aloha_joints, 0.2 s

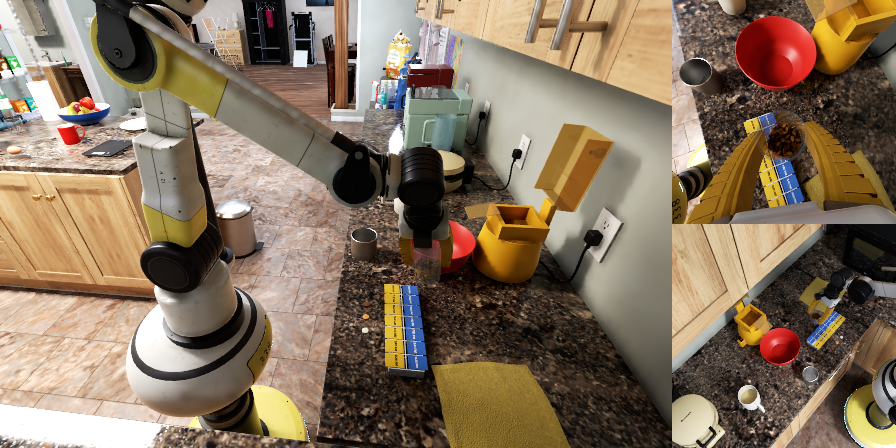R joints 1 8 121 21 79 -85, 529 82 164, 21 35 -91, 97 -17 15, 55. Torso joints 121. Camera 400 -488 627, -10 83 -55, 99 11 -1
[0.020, 0.132, 2.111, 0.372, 1.371, -1.482, 0.49, 0.121]

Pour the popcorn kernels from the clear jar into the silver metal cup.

[-0.089, 0.058, 2.092, 0.257, 1.349, -1.498, 0.41, 0.121]
